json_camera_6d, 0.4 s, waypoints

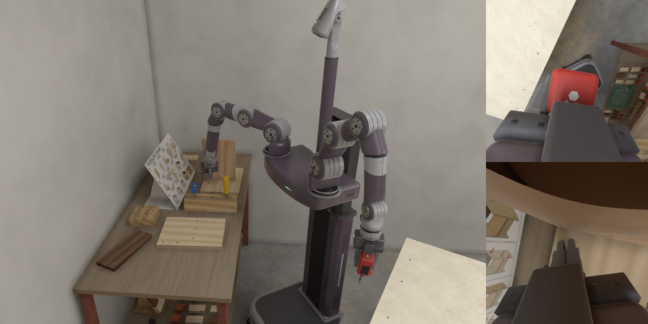R -203 87 2234, -13 62 77, 95 -13 27, 6. L 421 350 1324, 0 89 45, -97 -11 22, 46. Base. Camera 1908, 0 -89 -45
{"right": {"position": [-0.203, 0.087, 2.234], "rotation": [-0.271, -0.772, 0.575, 0.953, -0.132, 0.272], "gripper": 0.006}, "left": {"position": [0.421, 0.350, 1.324], "rotation": [-0.245, 0.436, -0.866, -0.970, -0.107, 0.220], "gripper": 0.046}, "base": [0.000, 0.000, 0.000]}

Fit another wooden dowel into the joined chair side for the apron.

{"right": {"position": [-0.204, 0.090, 2.237], "rotation": [-0.271, -0.772, 0.575, 0.953, -0.132, 0.272], "gripper": 0.000}, "left": {"position": [0.421, 0.350, 1.324], "rotation": [-0.245, 0.436, -0.866, -0.970, -0.108, 0.220], "gripper": 0.036}, "base": [0.000, 0.000, 0.000]}
